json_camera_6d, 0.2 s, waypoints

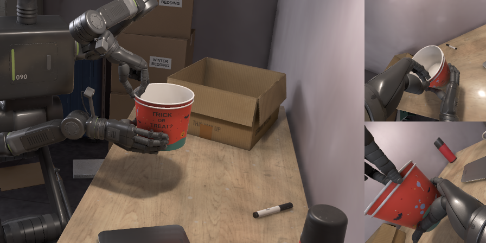R -79 18 1390, 85 -8 52, 51 36 -78, 96, tips 14 -33 108, 21 123 113, 4 122 116, -12 122 112, -28 115 94. L -128 -77 1341, 5 90 42, -96 17 -24, 0, tips 14 -39 123, 24 -50 124, 6 -51 124, -10 -43 56, -22 -41 51. Camera 1556, 9 -92 -39
{"right": {"position": [-0.079, 0.018, 1.390], "rotation": [0.127, -0.928, -0.349, 0.508, 0.363, -0.781], "gripper": 0.096, "thumb": [0.014, -0.033, 0.108], "index": [0.021, 0.123, 0.113], "middle": [0.004, 0.122, 0.116], "ring": [-0.012, 0.122, 0.112], "little": [-0.028, 0.115, 0.094]}, "left": {"position": [-0.128, -0.077, 1.341], "rotation": [0.288, 0.393, -0.873, -0.956, 0.168, -0.239], "gripper": 0.000, "thumb": [0.014, -0.039, 0.123], "index": [0.024, -0.050, 0.124], "middle": [0.006, -0.051, 0.124], "ring": [-0.010, -0.043, 0.056], "little": [-0.022, -0.041, 0.051]}}

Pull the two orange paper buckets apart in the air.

{"right": {"position": [-0.079, 0.005, 1.387], "rotation": [0.125, -0.927, -0.352, 0.509, 0.365, -0.780], "gripper": 0.096, "thumb": [0.015, -0.028, 0.112], "index": [0.021, 0.122, 0.113], "middle": [0.004, 0.119, 0.117], "ring": [-0.012, 0.118, 0.115], "little": [-0.028, 0.115, 0.095]}, "left": {"position": [-0.128, -0.077, 1.341], "rotation": [0.288, 0.393, -0.874, -0.956, 0.166, -0.240], "gripper": 0.000, "thumb": [0.016, -0.070, 0.107], "index": [0.020, -0.038, 0.118], "middle": [0.005, -0.036, 0.116], "ring": [-0.011, -0.043, 0.056], "little": [-0.022, -0.041, 0.051]}}
